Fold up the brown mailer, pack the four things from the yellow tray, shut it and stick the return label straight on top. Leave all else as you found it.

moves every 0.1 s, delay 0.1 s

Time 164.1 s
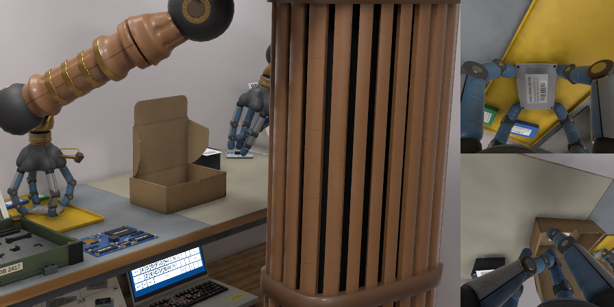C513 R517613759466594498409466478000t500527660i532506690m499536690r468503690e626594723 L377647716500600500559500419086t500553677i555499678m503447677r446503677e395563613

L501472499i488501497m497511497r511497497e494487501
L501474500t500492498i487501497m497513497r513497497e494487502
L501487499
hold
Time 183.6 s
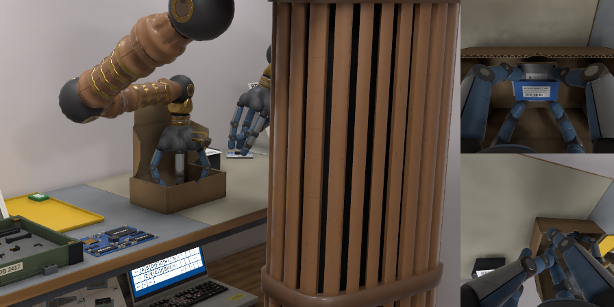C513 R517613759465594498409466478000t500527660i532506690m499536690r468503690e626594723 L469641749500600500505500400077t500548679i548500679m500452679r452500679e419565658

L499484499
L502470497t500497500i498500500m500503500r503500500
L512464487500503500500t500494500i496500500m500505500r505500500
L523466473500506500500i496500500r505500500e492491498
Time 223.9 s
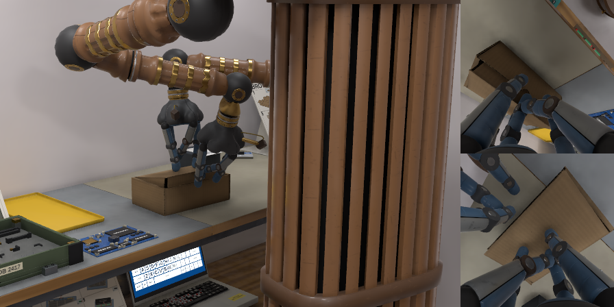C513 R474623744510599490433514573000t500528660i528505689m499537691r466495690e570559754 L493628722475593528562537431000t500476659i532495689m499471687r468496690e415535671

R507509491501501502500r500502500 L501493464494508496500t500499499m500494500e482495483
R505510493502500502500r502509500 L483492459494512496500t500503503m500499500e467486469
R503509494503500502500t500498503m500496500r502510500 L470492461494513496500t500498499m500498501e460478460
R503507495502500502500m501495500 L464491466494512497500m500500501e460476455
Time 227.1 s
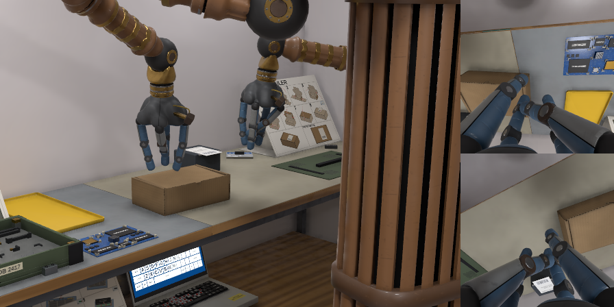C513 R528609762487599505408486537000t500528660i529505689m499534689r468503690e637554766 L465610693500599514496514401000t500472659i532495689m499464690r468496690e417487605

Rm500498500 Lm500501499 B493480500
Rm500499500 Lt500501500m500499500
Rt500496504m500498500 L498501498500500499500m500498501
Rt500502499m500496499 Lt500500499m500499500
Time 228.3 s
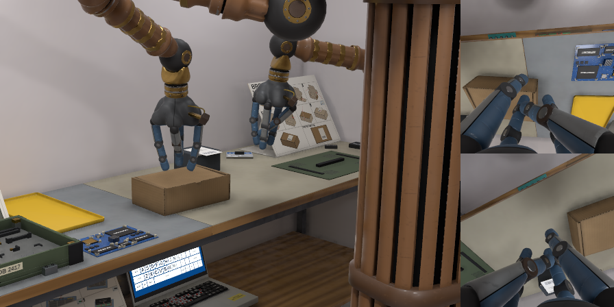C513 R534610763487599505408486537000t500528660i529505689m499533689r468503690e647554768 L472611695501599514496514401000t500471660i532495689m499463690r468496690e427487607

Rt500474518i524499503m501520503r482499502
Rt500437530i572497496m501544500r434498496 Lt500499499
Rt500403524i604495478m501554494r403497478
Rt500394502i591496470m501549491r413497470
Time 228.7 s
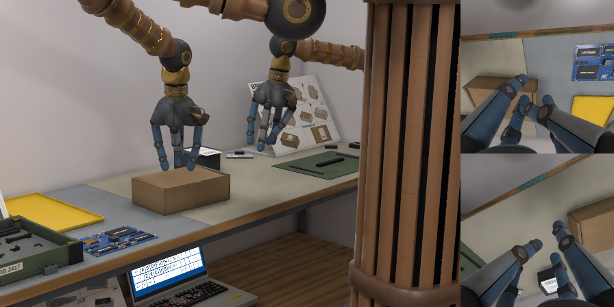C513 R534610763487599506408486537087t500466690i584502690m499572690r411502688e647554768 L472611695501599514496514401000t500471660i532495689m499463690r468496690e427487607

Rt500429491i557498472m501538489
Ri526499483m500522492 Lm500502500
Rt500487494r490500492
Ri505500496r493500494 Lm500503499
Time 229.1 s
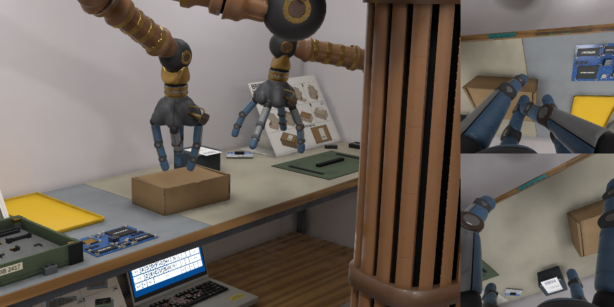C513 R534609763487599505408486537195t500394681i640500663m500608680r359500662e647554768 L472611695501599514496514401000t500472660i532495689m499462691r468496690e427487607

R500499501502496501500t500501498i506500494m500497499 Lm500505499
R497496507506482502500t500509500m500491500 Lt500499499
R494494512510470503500t500514500m500489500 Lm500502499
R492494515511465504500m500489500e507482506 Lm500503499
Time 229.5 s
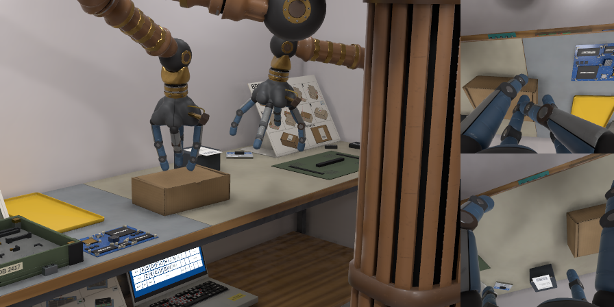C513 R533609766484598509403483519185t500398679i641500662m500602679r356500659e647552768 L472611695501599514496514401000t500472660i532495689m499463690r468496690e427487607

R491496517512465504500t500506500m500489500e508482506 Lt500500499
R491497519512465504500t500504500m500489500e509483505 Lt500500499m500501500
R490498519512465504500t500504500m500489500 L500499504
R489498520513466503500t500506500m500489500 L495498516498500499500t500498499
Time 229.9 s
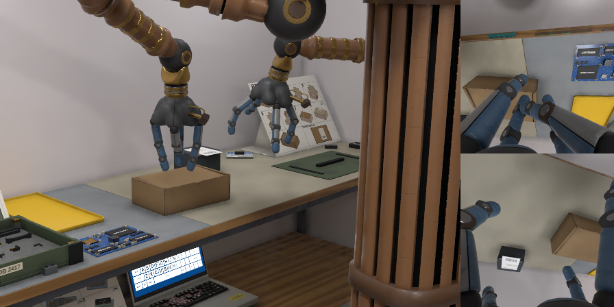C513 R528607773473595514410480463161t500408679i640500662m500588679r356500659e651544771 L472610695501599514496514401000t500472659i532495689m499463690r468496690e427487607

R488500521516468503500t500508500m500489500 L492497527495500498500t500498498
R487502523520470502500t500508500m500489500 L490497532494500498500t500497498m500502500e503504533
R486503526523471501500t500508500m500489500 L490497532495500498500t500499499e504506532
R484505526524472501500t500507500m500489500e497487504 L490497532496501498500t500501501e504509531
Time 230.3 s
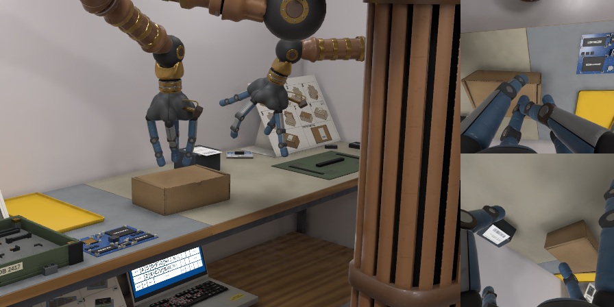C513 R520608785460588524444498417135t500419679i640500662m500573679r356500659e652537773 L467610708504600506496507400000t500471659i532495689m499462691r468496690e428489619

R484506525524472501500t500508500m500488500 L490497531495501498500t500499499m500505499e504511530
R486507524525472501500t500508500m500488500 L490497531495500498500t500499499e505512530
R487508523526474501500t500508500m500488500 L490497531495500498500t500499499m500505499e507513532
R488511521527476499500t500510500m500487500 L490497532496500498500t500499499e508514532
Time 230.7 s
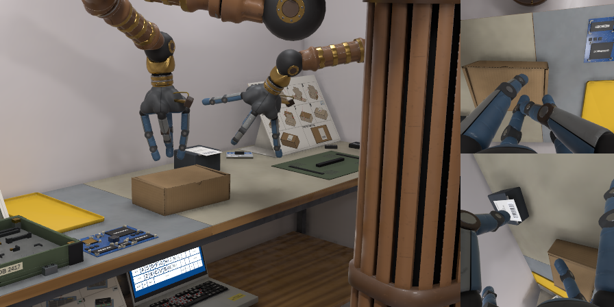C513 R513611795449579534478527406114t500427679i640500663m500561679r356500659e652533774 L463609720508600499496500400000t500472660i532495689m499463690r468496690e430492629

R489512519529478497500t500511500m500487500 L490497532496500498500e510513534
R489514517531479497500t500512500m500487500 L489497531495500498500
R490517516531479497500t500512500m500487500 L490498531495501498500
R491519516531480497500t500513500m500487500 L490498531496501499500t500499499
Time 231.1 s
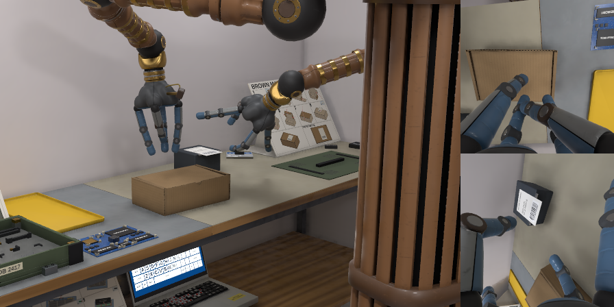C513 R507617806436561547515570430081t500443679i640500663m500544679r356500659e649536773 L457608736512599491495491401000t500472660i532495689m499464690r468496690e435499646

R492521515531479497500t500513499m500487499 L490497531496500499500e518514538
R492523514530479498500t500513499m500486499 L490497531495500499500t500500499e522514541
R495521512526482498500t500513500m500492500 L491498528496500499500e522516538
R499512505515490499500t500511500m500495500 L496499515t500496496m500503499
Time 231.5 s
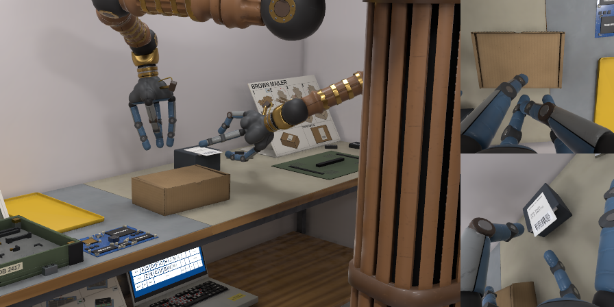C513 R503625812425545549533589469053t500458678i640500663m500530679r356500659e649545771 L453607748515598484494485401000t500473660i532495689m499464690r468496690e440503658

R500503500505497501500t500511500m500496500 Lt500496497
Rt500509500m500498499 Lt500497497
Rt500507497i504500497m500487494r500501500 Lt500500499m500501500
Rt500502500i506500495m500499500r498500498 L500500499500500500500
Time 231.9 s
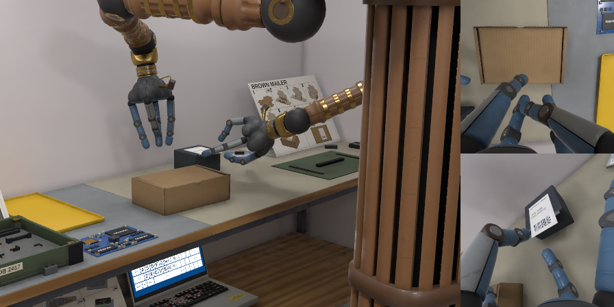C513 R503627813422541548535591479035t500471679i640500662m500525678r356500659e651552769 L452607750515597484494484401000t500471659i532495689m499464690r468496690e443505662

Rt500501500m500500501 L500500500
R500500500t500509496i500500499m500490494r501500500
Rt500501501i501500499m500502501r498500498 Lt500499500m500503499
R500499499t500502499i500500499m500496498r498500498 Lt500498499
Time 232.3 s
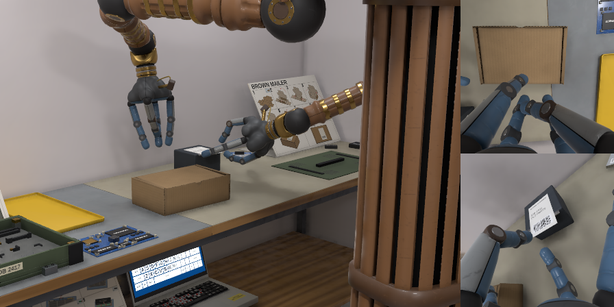C513 R502627813422541548534591478020t500478676i644500659m500517675r358500661e651552768 L452607751515597483494484401000t500473659i532495689m499463690r468496690e443505662

Rt500495503i502500498m500508504r495500495
Rt500501500i501500500m500501501r496500496 Lm500502500
Rt500497502i501500499m500505503
R498506504502500503500t500499500m500502501e495515493
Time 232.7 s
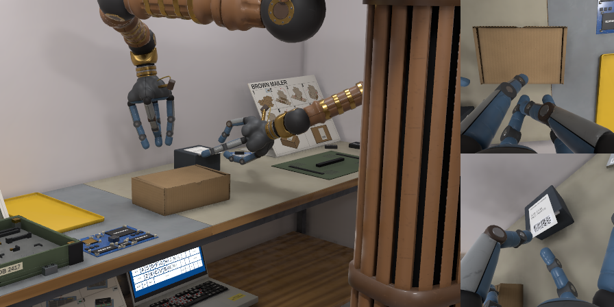C513 R502627813422540548534591478027t500475678i646500657m500522677r359500662e651552768 L452607750515597483494484401000t500472659i532495689m499463690r468496690e443505662

R494515509505499507500t500503499i498500502m500496498r496500497e494537482 Lt500499499
R492520512506498509500t500503500i501500500m500500501r495500495e493551474 Lm500504499
R492516512505499508500t500502499i499500501m500496498r496500497e492552471
R492509512503500506500t500505498i493500506m500492496r502500502e490543473 Lt500499499
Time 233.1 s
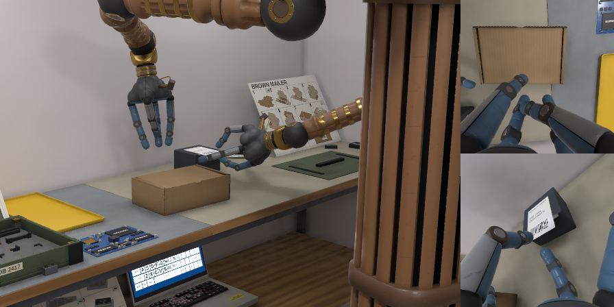C513 R499633817418530549526595485025t500477678i646500658m500521678r356500659e649564762 L452607750515597483494484401000t500472660i532495689m499464690r468496690e443505662

R492504511502500503500t500499500i500500499m500501500r499500499e487526483 Lm500502500
R492501510t500502500i500499500m500498500r501500501e484512493
R491499509t500504499i495500504m500494498r504500503e483506497
R492498507t500508496i492500506m500489494r508500506e485505497 Lm500505499
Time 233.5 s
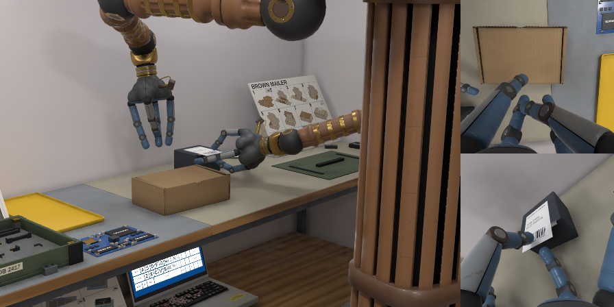C513 R495635823417526549522597487020t500479677i644500659m500518677r356500659e645575756 L452607750515597483494484401000t500472660i532495689m499463691r468496690e443505662

R496499503t500497502i503500497m500506503r497500497 Lt500499499
R500498501r494500495
R501498499i507500494 Lm500504499
Rt500502501i503500498m500499502 Lt500500499
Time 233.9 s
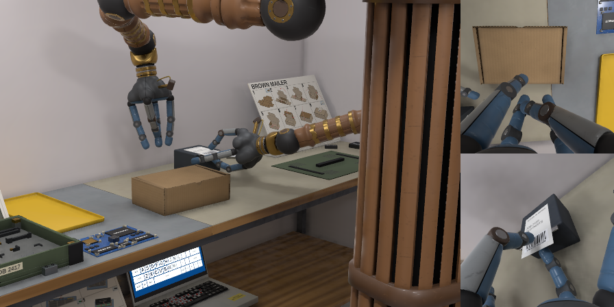C513 R493635824417526549522597487024t500478679i644500658m500521678r354500658e642576755 L452607750515597483494484401000t500472660i532495689m499464690r468496690e443505662

Rt500505500 Lm500503499
Rt500505500m500495500 Lt500499499
Rt500505500m500494499
Rt500505500m500494499 Lm500501500
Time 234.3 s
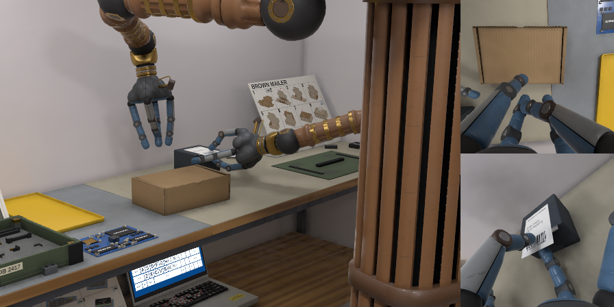C513 R493635824417526549522597487014t500483679i646500658m500517679r354500657e642576755 L452607750515597483494484401000t500473660i532495689m499465690r468496690e443505662

Rt500505500m500494500
Rt500505500m500495500
Rt500505500m500495500
Rt500505500m500494500 Lm500503499
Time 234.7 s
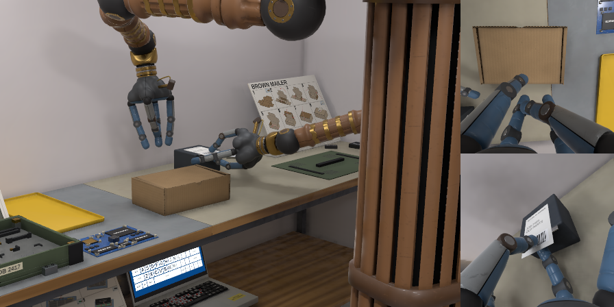C513 R493635824417526549522597487001t500489679i646500658m500510679r354500657e642576755 L452607750515597483494484401000t500472660i532495689m499463690r468496690e443505662

Rt500501499m500498499
R501496499t500504497i498500502m500494496r503500502
R501490499t500508495i493500506m500488492r507500506
R502483497t500510494m500485490r508500506
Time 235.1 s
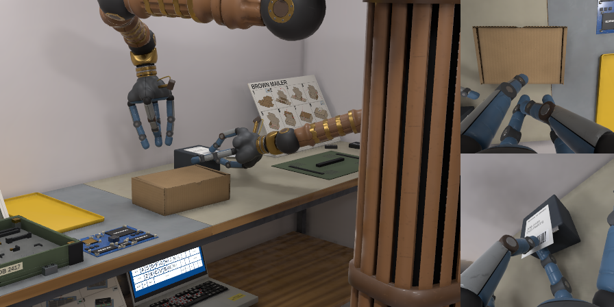C513 R493634824417526549522597487000t500491678i645500659m500509679r356500659e642575756 L452607750515597483494484401000t500472660i532495689m499465690r468496690e443505662

R503475496499500498500i492500506r508500506
R505468495498500496500i492500506r508500506
R507461494497500495500i492500506m500486492r508500505e505448527
R507464493497499495500i492500505r508500505e506458519 Lt500499499
